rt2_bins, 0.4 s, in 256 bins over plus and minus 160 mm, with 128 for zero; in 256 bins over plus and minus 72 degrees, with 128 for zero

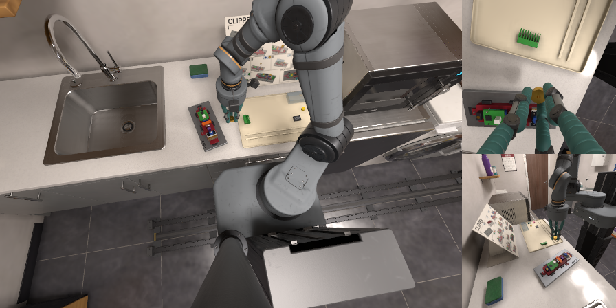R 404 96 116, 0 -1 -100, -52 -85 1, 22. Base. Camera -5 160 767, 36 -5 -93, -15 -99 0

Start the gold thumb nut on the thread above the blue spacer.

0 114 193 115 128 128 168 255 128 128 128
